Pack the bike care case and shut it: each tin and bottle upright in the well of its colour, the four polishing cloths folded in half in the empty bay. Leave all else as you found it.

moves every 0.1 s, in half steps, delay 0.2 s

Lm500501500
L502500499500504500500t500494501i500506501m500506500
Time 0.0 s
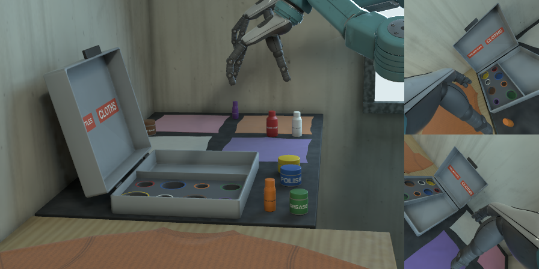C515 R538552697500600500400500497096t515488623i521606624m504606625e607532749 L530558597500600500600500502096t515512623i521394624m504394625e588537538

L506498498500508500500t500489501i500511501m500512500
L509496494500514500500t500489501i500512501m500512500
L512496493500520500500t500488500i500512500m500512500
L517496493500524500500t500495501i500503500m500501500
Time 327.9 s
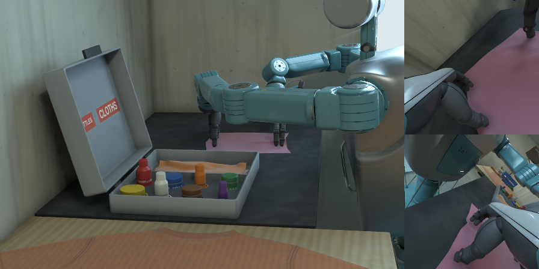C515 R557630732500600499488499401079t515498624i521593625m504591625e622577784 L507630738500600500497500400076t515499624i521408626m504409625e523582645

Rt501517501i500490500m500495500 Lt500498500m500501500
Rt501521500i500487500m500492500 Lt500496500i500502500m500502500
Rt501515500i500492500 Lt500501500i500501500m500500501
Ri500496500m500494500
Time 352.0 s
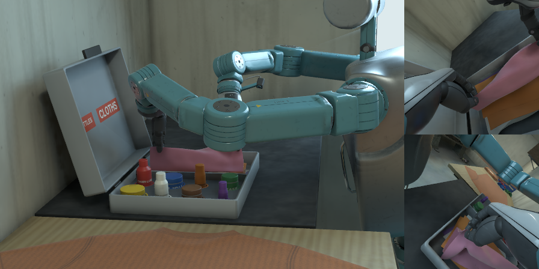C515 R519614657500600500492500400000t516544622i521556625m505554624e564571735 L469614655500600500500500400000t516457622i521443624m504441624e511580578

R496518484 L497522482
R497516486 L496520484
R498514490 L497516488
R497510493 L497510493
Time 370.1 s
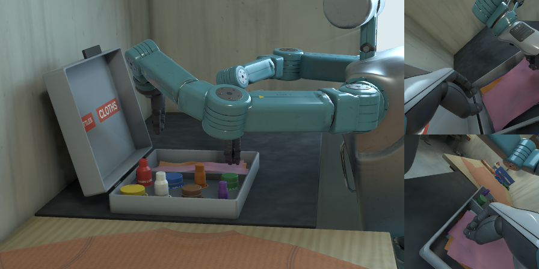C515 R519622654500600500483500401000t513545623i522548625m503548626e563572734 L470597652500600500497500400024t515473624i521434626m504433625e511572579

R499516481498500501500t501497500i500502500m500501500e495508487
R500518494t501499500i500502500
R500516500
R500514500t501501499i501501500
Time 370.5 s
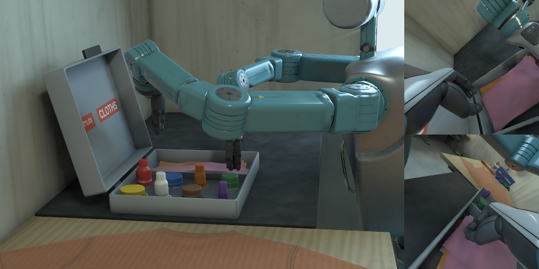C515 R519625649500600500483500401000t513542624i522549625m503551626e562573731 L470597652500600500497500400024t515473624i521434626m504433625e511572579

R500508500m500499499
R500504500t502506498i500496498m501494498
Rt503513495i499492496m501492497
Rt504519493i497488495m501491497
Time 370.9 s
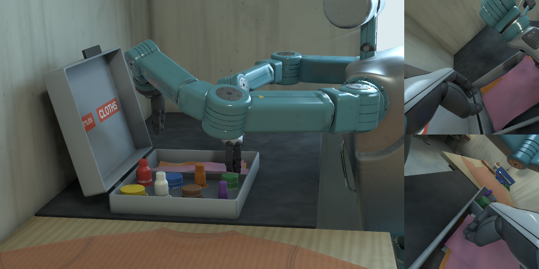C515 R519627649500600500483500401000t512542623i522547624m503550625e562575731 L470598652500600500497500400024t515473624i521434626m504433625e511572579

hold
Ri497492496
Rt505517494m502492496
hold
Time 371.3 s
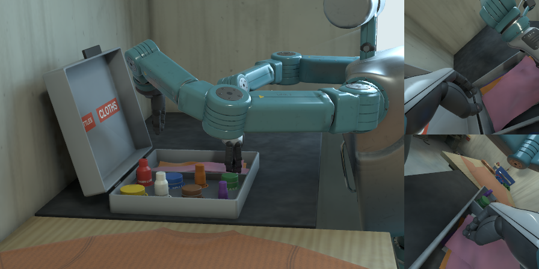C515 R519627649500600500483500401000t513546623i523543623m503549626e562575731 L470598652500600500497500400024t515473624i521434626m504433625e511572579

hold
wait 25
R500500504
R499500509502500499500
R500500511
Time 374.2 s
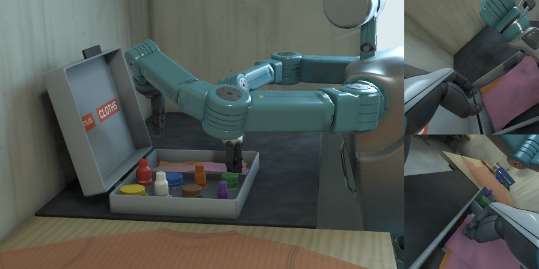C515 R519627649500600500483500401000t514548623i524544623m503549626e562575731 L470598652500600500497500400024t515473624i521434626m504433625e511572579

R500500511
R501500513
R500500515
R500500515
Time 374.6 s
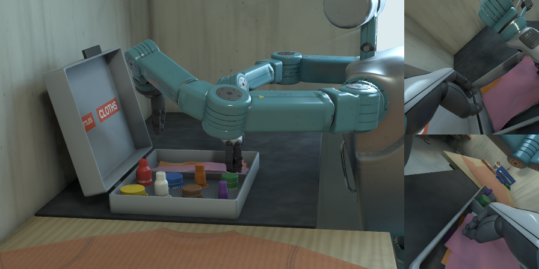C515 R519627651500600500483500401000t514548623i524544623m503549626e563575733 L470598652500600500497500400024t515473624i521434626m504433625e511572579

R501500513
R501500513
R499500513
R499500513
